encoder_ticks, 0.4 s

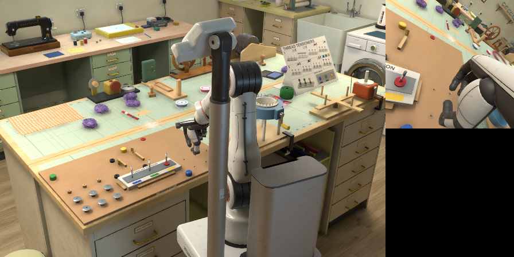R joints 8 1 130 -8 10 0, 583 -57 79, 4 -5 -100, 99 -10 5, 14, tips 24 42 155, 24 92 157, 9 62 105, -14 57 93, -30 55 84. Torso joints 516. Base. Camera -973 645 1042, 81 -37 -45, -41 -91 0
2138,2064,3532,1959,2157,2047,14,24,42,155,24,92,157,9,62,105,-14,57,93,-30,55,84,516,0,0,2048

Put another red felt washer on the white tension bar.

2140,2080,3528,1457,2184,2562,14,24,41,155,24,91,157,8,62,105,-14,57,93,-30,55,84,516,0,0,2048
